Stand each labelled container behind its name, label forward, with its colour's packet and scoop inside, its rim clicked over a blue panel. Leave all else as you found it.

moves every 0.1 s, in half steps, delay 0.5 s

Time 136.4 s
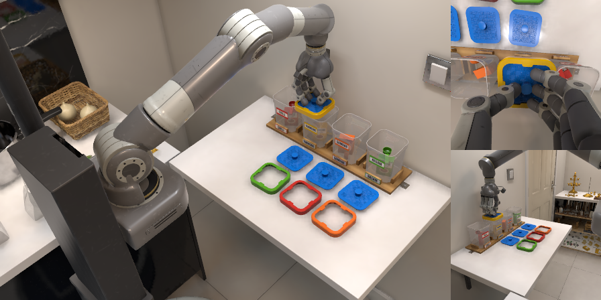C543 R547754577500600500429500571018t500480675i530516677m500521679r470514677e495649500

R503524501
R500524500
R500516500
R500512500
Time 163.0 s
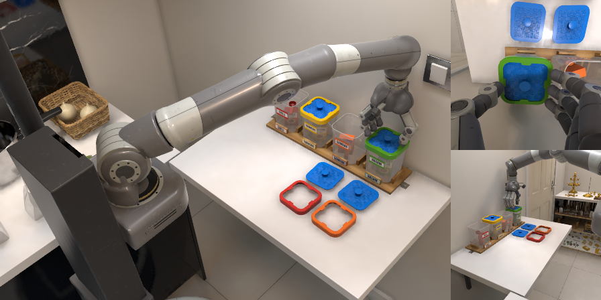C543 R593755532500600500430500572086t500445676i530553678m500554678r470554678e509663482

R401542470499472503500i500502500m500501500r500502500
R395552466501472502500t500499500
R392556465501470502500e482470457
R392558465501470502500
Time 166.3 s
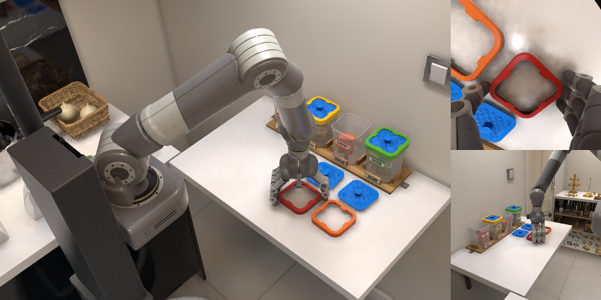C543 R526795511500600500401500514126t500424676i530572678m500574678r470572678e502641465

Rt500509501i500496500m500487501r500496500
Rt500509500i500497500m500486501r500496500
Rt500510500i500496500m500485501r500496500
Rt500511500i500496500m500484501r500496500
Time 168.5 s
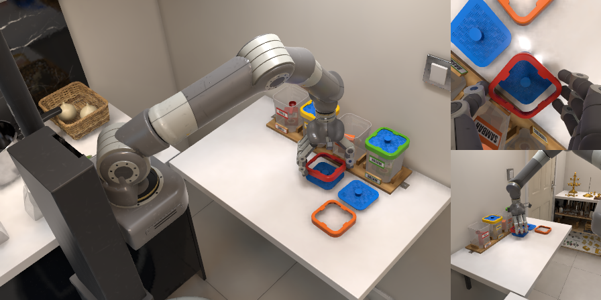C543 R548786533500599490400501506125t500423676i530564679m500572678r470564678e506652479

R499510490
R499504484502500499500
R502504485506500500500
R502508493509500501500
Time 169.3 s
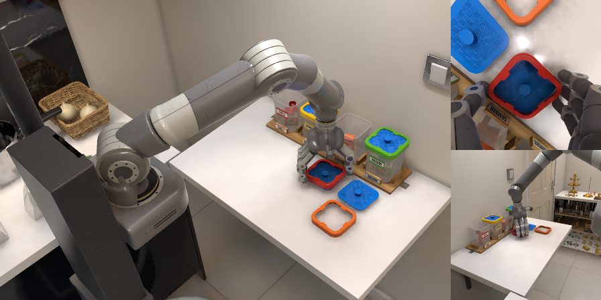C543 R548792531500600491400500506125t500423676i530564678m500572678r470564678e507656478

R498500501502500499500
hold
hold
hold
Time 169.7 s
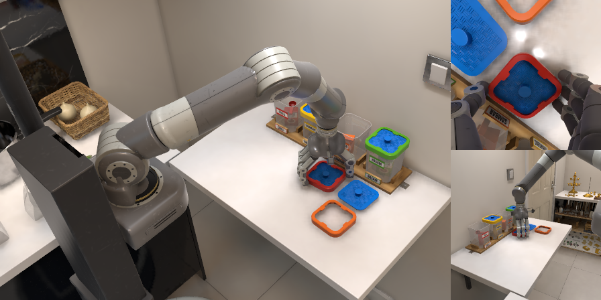C543 R548795530499600500400499506125t500423676i530564678m500572678r470564678e509657472

hold
Rt500502500m500497500
Rt500499500m500500501
Rt500498500i500502500m500502500r500502500
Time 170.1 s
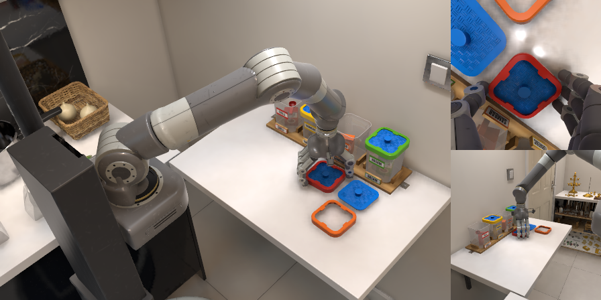C543 R548795530500600500400500506125t500423676i530564678m500572678r470564678e509656472

Rt500497500i500503500m500503500r500503500
Rt500496500i500505500m500504500r500505500
Rt500494500i500512500m500508500r500513500
Rt500495500i500514500m500508500r500515500
Rt500497500m500504500
Rt500500501
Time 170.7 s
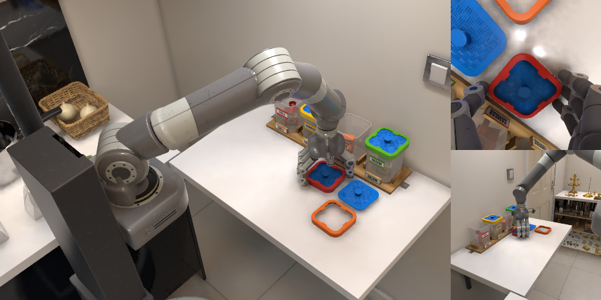C543 R548795530500600500400499506128t500422676i530565679m500573678r470564678e509656472

Rt500501500
Rt500501500
hold
hold
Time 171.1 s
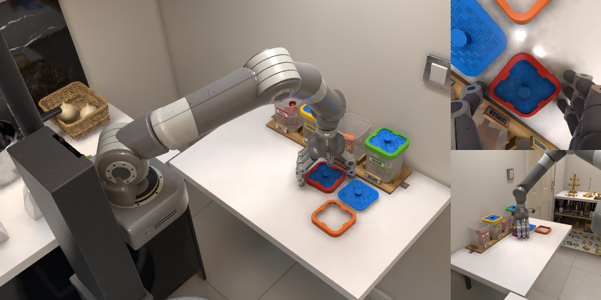C543 R548795530500600500400499506142t500416675i530576679m500581678r470577679e509656472

hold
R500470500500520500500t500509500i500493499m500491500r500492499
R503440501500544500500t500512500i500490499m500487500r500489499
R503438501500566500500i500489499m500487500r500489500
R500456500498578501500t500507500i500488500m500487500r500487500
R501476502498566501500t500505500i500487500m500487500r500487500
R501490502500546500500t500505500i500487500m500487500r500488500
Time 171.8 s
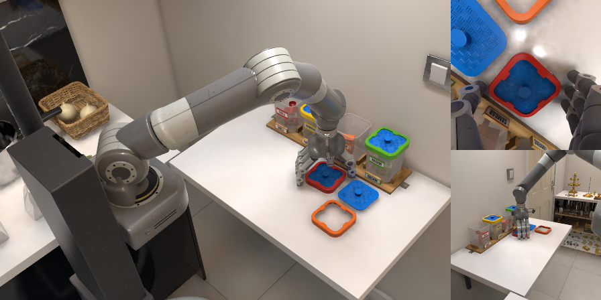C543 R548792530500600500401499512138t500419676i530579679m500580678r470579678e508654471

R500498500500524500500t500507500i500488500m500487500r500488500
Rt500508499i500488500m500487500r500488500
Rt500510499i500488500m500488500r500488500
Rt500511500i500488500m500488500r500488500
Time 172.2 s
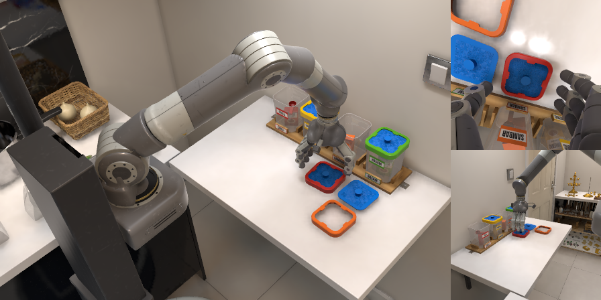C543 R548782531500600500417500555112t500429676i530565678m500564678r470565678e504647473

Rt500511500i500488500m500488500r500488500
Rt500511500i500488500m500488500r500488500
Rt500512500i500488500m500488500r500488500
Rt500512500i500489500m500495500r500489500
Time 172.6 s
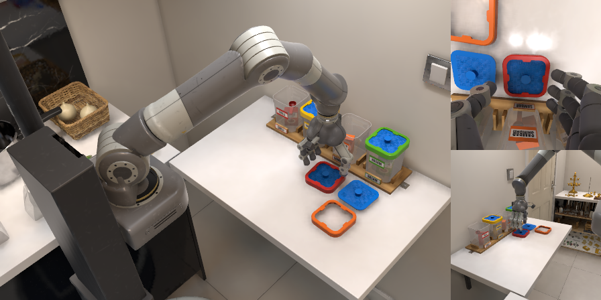C543 R548782531500600500427500568086t500438676i530548678m500547678r470548678e503645475

Rt500512500i500495500m500496500r500495500
Rt500512500i500496500m500497500r500496500
Rt500512500
Rt500504500i500499500m500500501r500499500
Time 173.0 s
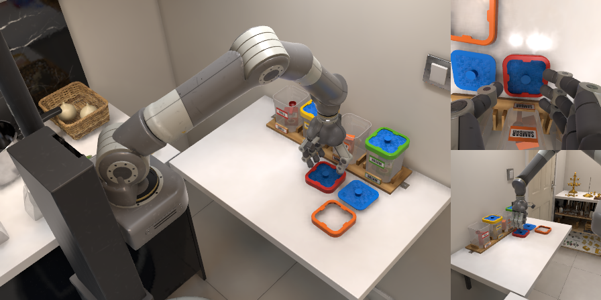C543 R548782531500600500426500568062t500449676i530535678m500534678r470535678e503645475

R500504500t500509498i500494499m500494499r500494499
R499524498t500504500i500500501m500499500r500500501
R499542498500498500500t500504500i500501500r500501500e515528502
R500544500t500508498i500497499m500496499r500497499
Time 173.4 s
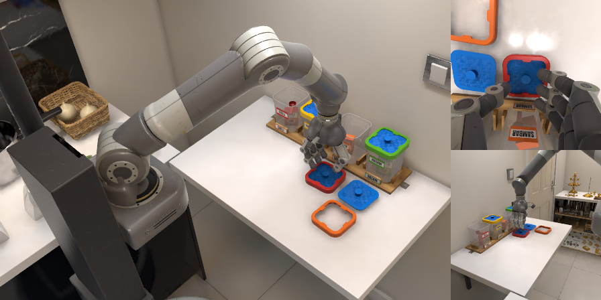C543 R548782531500600500426500568040t500464676i530527678m500528678r470527678e503645475

R500534500t500501501i500501500m500501501r500501500
R498524501t500500501m500501500
R500514500
hold
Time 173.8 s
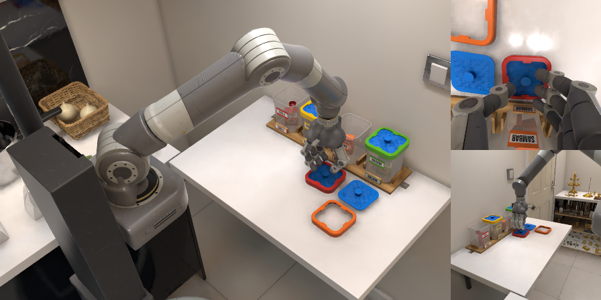C543 R548787530500600500426500567032t500470675i530525678m500526678r470525678e505649475

R500502500m500501500
Rt500499500
hold
Rt500505500i500495500m500496500r500495500
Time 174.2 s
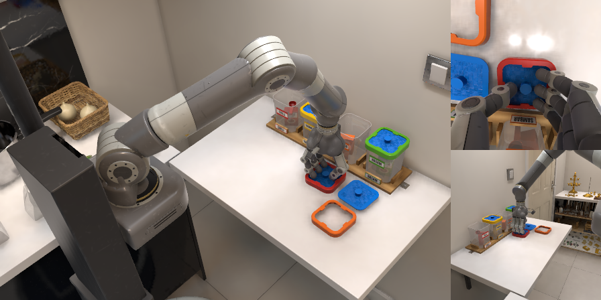C543 R548792531500600500426500567030t500472676i530526678m500526678r470526678e506652476

Rt500504500m500490500
Rt500505500i500495500m500495500r500495500
Rt500505500i500495500m500495500r500495500
Ri500495500m500501500r500495500
Rt500504500
Rt500501500i500500499m500498500r500500499
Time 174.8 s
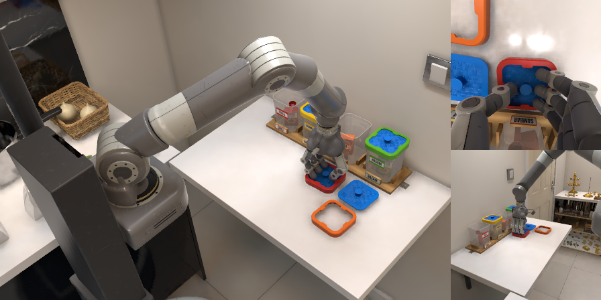C543 R548793530500600500426500567025t500474676i530523678m500523678r470523678e506652476

Rt500504499i500499499m500495499r500499499
Rt500506497i500498499m500493498r500498499
Rt500507497
Rt500508497i500497499m500493498r500497499
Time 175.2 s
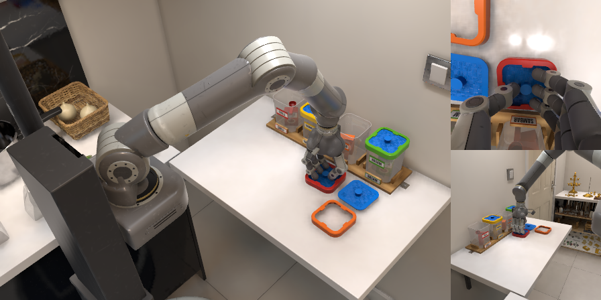C543 R548793530500600500426500567020t500478676i530518678m500521678r470518678e506652476

Rt500507498
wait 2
R500482500
R500462500
R500444500
R498434501
R499430503
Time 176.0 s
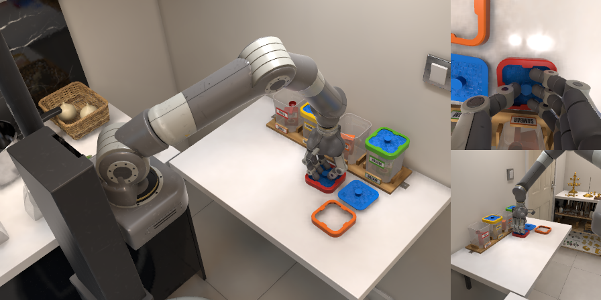C543 R548793530500600500426500567018t500480675i530514676m500520678r470514676e506653476

R500430506
R497432509
R495434510
R496432514
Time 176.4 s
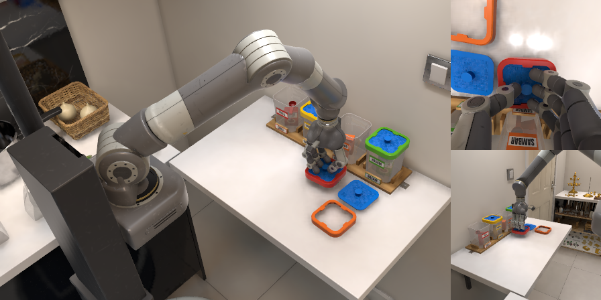C543 R548781530500600500426500567018t500480675i530514676m500521678r470514676e503645474

R494430521500502500500
R490432535
R485438551e485486517
R477458574498502501500
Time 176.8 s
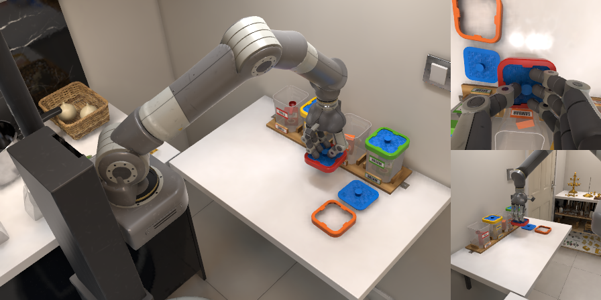C543 R548766532500600500426500567018t500480675i530514676m500521678r470514676e498636472

R471482589500504500500
R470496598500504500500
R470502598
R470504598500502500500
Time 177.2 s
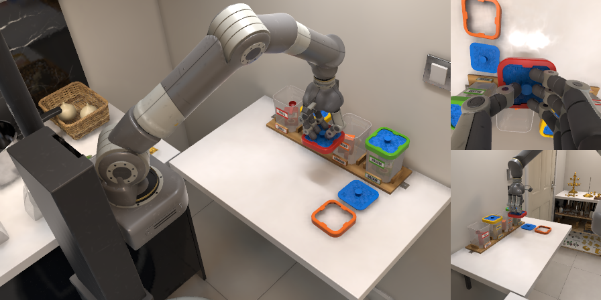C543 R546753538501600500426500568018t500480675i530514676m500521678r470514676e493631473

R470504598500504500500
R470502598502504499500
R468504598502504499500
R468506598
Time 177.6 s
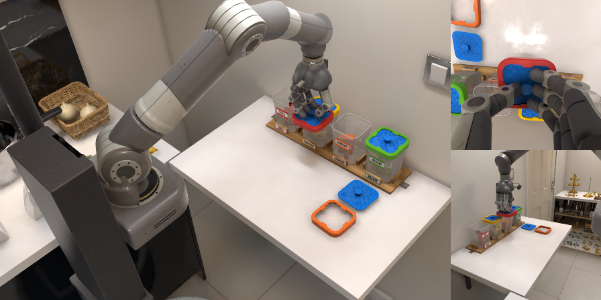C543 R540749558500600500428500569018t500480675i530514676m500521678r470514676e492633483

R471510593500502500500
R477518574502502499500
R484524549502502499500
R494516521
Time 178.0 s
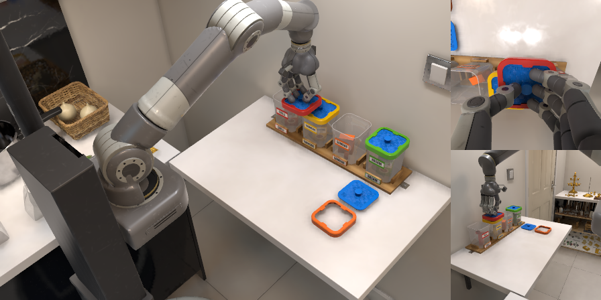C543 R532750583500600500430500572018t500480675i530514676m500521678r470514676e490642502

R500504506
hold
hold
hold
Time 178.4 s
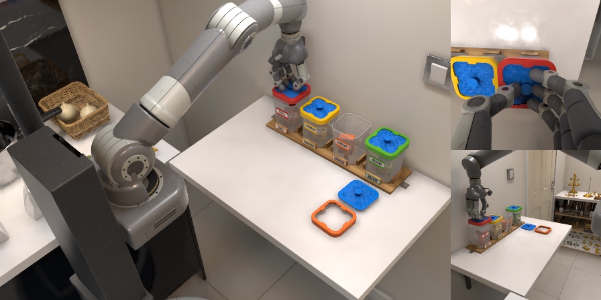C543 R527753599500600500431500573018t500480675i530514676m500521678r470514676e487652515

R500512500
R500524500m500491497
R500524500
R500516500e508510498
R499512498
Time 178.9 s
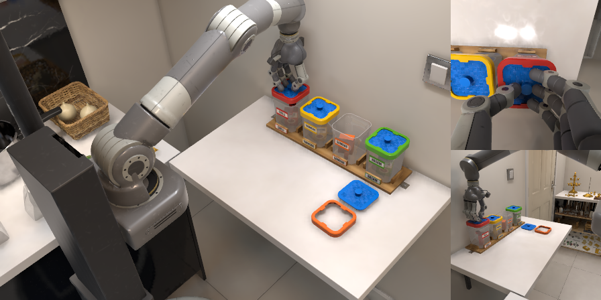C543 R527754600500600500432500573018t500480675i530514676m500521678r470514676e487653516

R501512497500502500500
R500508500
hold
R500500500
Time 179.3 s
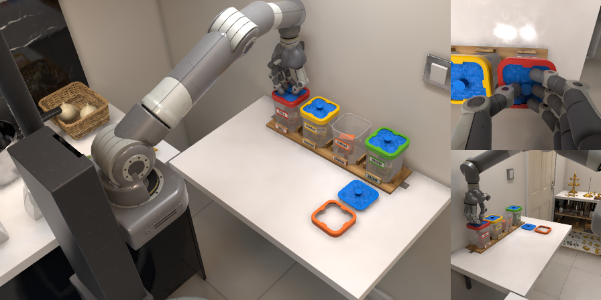C543 R527759600500600500431500573018t500480675i530514676m500521678r470514676e488655516

hold
Rt500504498m500494498
Rt500501499m500498499
Rt500499500i500501500m500501500r500501500
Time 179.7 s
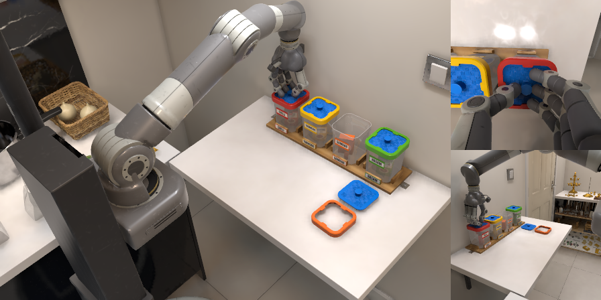C543 R527760600500600500432500573017t500480675i530514676m500521678r470514676e488656516

Rt500498500i500503500m500502500r500503500
Rt500497500i500504500m500503500r500504500
Rt500496500i500505500m500504500r500505500
Rt500494500i500508501m500506500r500508501
Ri500508501r500507501
Ri500506501r500506501
hold
R500498500i500502501r500502501
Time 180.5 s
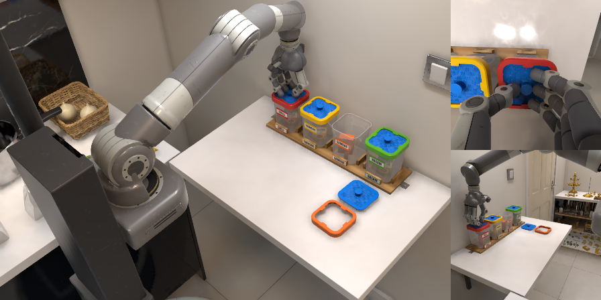C543 R527760600500600500432500573023t500477675i530517676m500523678r470517676e488656516

R500486500
R500476500m500499500
R500482500m500498500
hold
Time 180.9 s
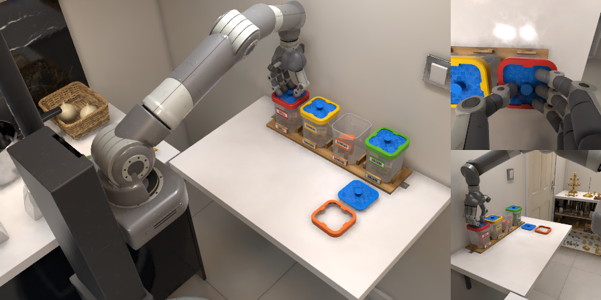C543 R527760600500600500432500573033t500472675i530525677m500528678r470525677e488656516

hold
R498498501t500495500i500505500m500504500r500505500
R496496501t500487500i500513500m500513500r500513500
R496498501t500479500i500520500m500521500r500521500
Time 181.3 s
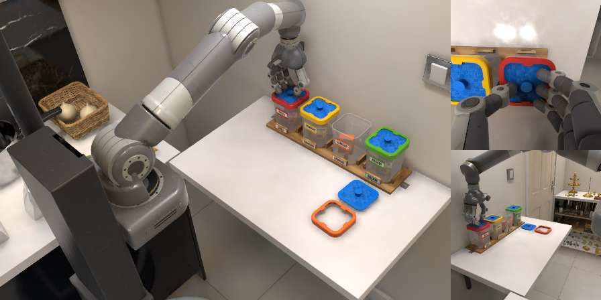C543 R527758600500600500432500573033t500472675i530526678m500528678r470526678e488655516

R498502501t500482500i500517500m500518500r500518500
R500506500t500488500i500511500
R500508500
R500508500
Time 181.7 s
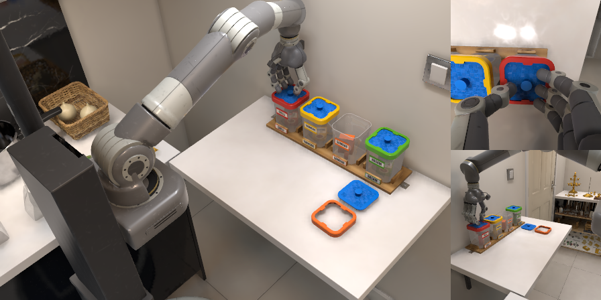C543 R527757600500600500432500573036t500469675i530529678m500529678r470529678e488654516

R500510500
R500514500
R500518500
R501524497
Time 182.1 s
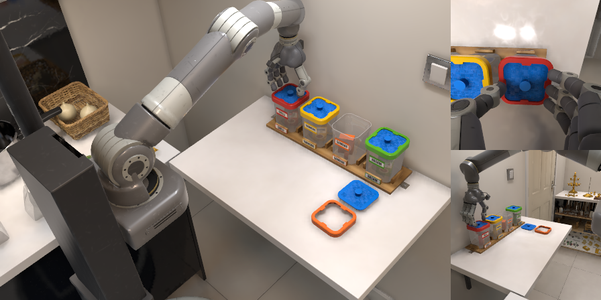C543 R527757601500600500432500573074t500451676i530548678m500548678r470548678e488655516

R501532497
R500542500t500499501
R500550500
R501550497
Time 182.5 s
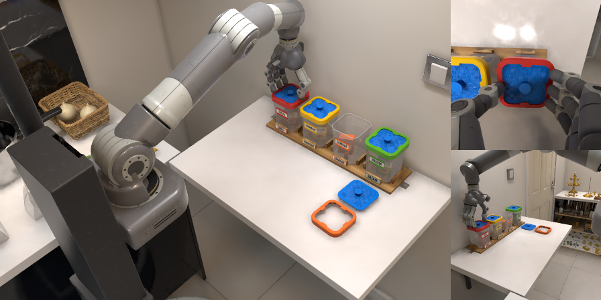C543 R526759601500600500432499573076t500449676i530549678m500549678r470549678e488656517

R500546500
R500532500
R499514498i500501502
R499496498m500502502r500501501
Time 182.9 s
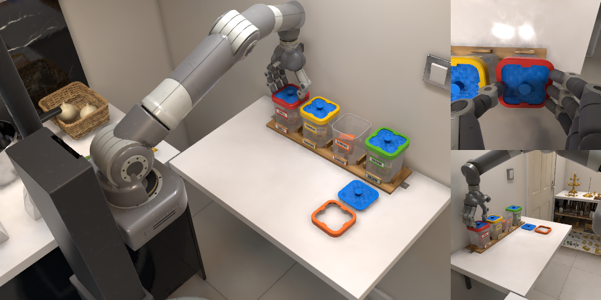C543 R526760601499600502432498573076t500449675i530548677m500548677r470548678e489656516

R500482500i500501501
R500480500m500499500
Rm500499499
Ri500500499m500499499
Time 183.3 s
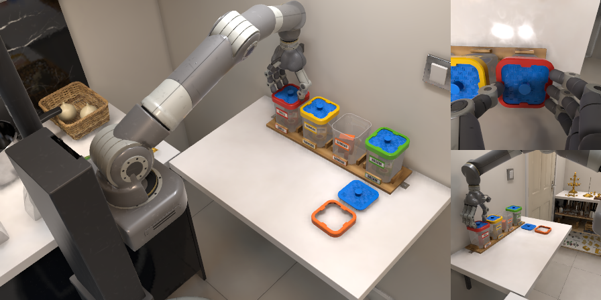C543 R527760601499600502432498573076t500449676i530549677m500548677r470549678e489656516

hold
R499496498t500496500i500504500m500505500r500504500
R502476485t500487500i500513500m500513500r500513500
R506458467t500479500i500520500m500521500r500520500
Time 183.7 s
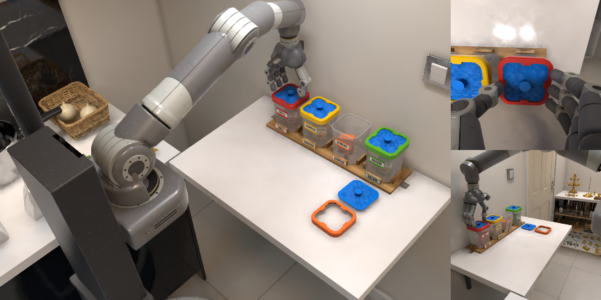C543 R527757601500600500432499573078t500448676i530550679m500549679r470550678e487654516

R515462428t500481500i500518500m500518500r500518500
R523478392t500488499e517436415
R526494375r500504499e519442406
R525508373500502500500e512452412
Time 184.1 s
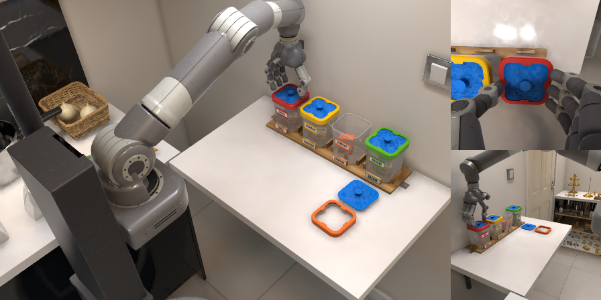C543 R527757601500600500432500573079t500448676i530550678m500550678r470550678e487654516

R523518373
R525522373
R528524374
R526524375499502503500
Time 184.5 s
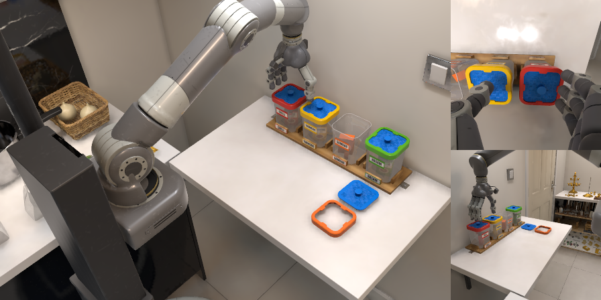C543 R530749586500600500432500573119t500428677i530571679m500571678r470571679e489642504

R526526375
R526524375498502501500
R526526375
R524528377e506496431
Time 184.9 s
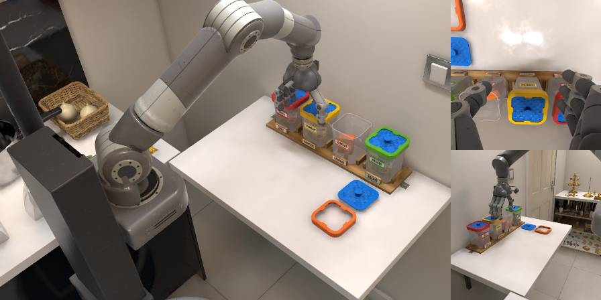C543 R536753554501600501433500574122t500426676i530572679m500572678r470572678e491631480

R525536379
R524546382500502500500
R521562393
R518574411
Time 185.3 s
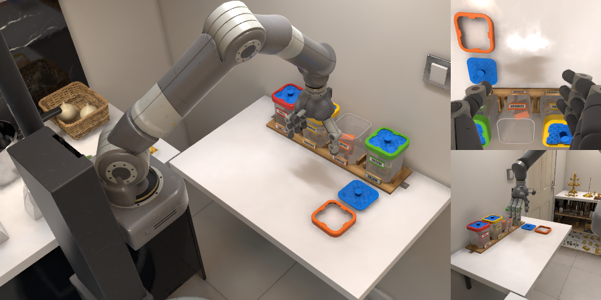C543 R540758529500600500433500575122t500426676i530572679m500572678r470572678e491628469

R511574442
R506562473
R502534493
R500510500
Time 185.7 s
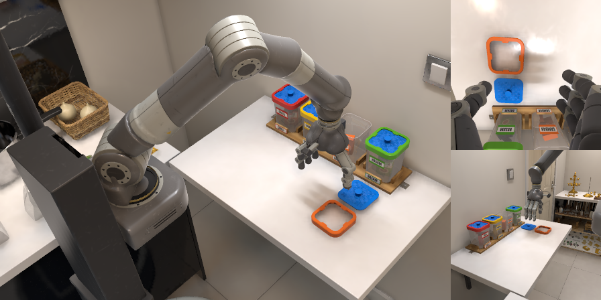C543 R546768499500600501434500575122t500426676i530572679m500572678r470572678e494630452

hold
hold
R500516500
R499536503
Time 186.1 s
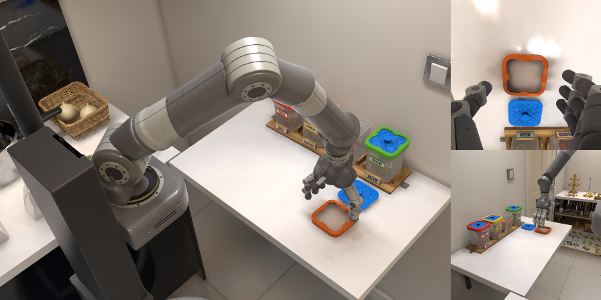C543 R548783488499600501434499575122t500426676i530572679m500572678r470572678e499638449

R499546503
R501546502
R500534500
R499518498
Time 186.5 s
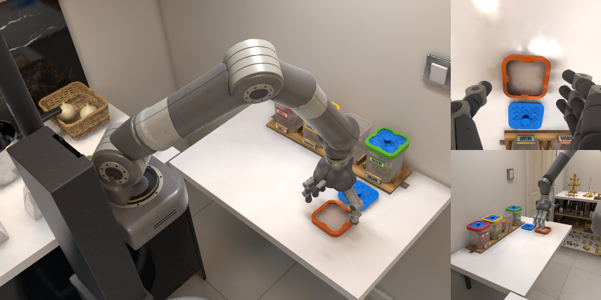C543 R549784488500600500434500575122t500426676i530572679m500572678r470572678e500638449

R500508500
hold
hold
hold
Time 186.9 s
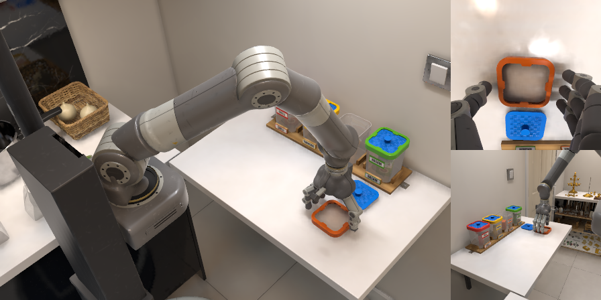C543 R548792488500600500434500575122t500426676i530572679m500572678r470572678e503643451

Rt500507500i500497500m500497500r500495500
Rt500515500i500489500m500489500r500488500
Rt500513500m500489500r500487500
Rt500507500i500489500m500489500r500495500
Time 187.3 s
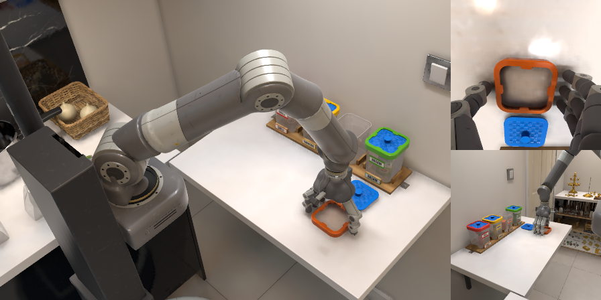C543 R549795488500600500434500575122t500426676i530572679m500572678r470572678e504645452

Rt500495501i500502500m500501500r500499501
Rt500501501i500501500m500501500r500497501
Rt500507501i500499500m500499500r500495500
Rt500512500i500493500m500493500r500492500
Ri500493500r500491500
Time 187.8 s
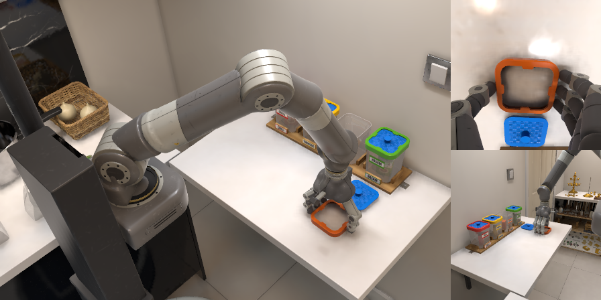C543 R549795488500600500434500575105t500436676i530564678m500564678r470563678e504645452

Rt500510500i500493500m500493500r500490500
hold
Rt500511500
Rr500492500
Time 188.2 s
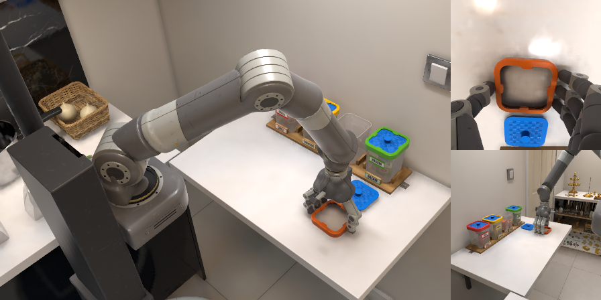C543 R549795488500600500434500575105t500435676i530563678m500563678r470562678e504645452

R500496500
R506480506
R516464516501500502500
R544462541500498506500
R570466562500498508500
R582474575501500510500
R579480572501500510500
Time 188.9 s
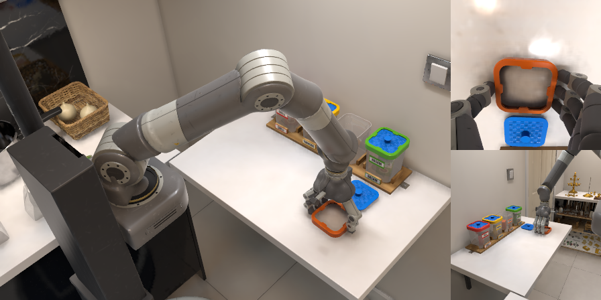C543 R549795488500600500434500575104t500434676i530561678m500561678r470561678e504645452

R558496557500498506500
R539510536499498503500
R520510517500500500500
hold
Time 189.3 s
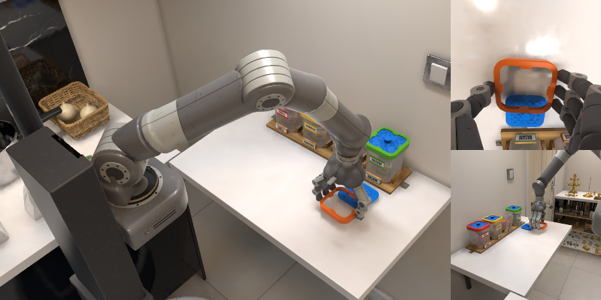C543 R558787496496600501434497575104t500434676i530561678m500561678r470561678e505647454

hold
hold
R500516500
R500530500499502498500
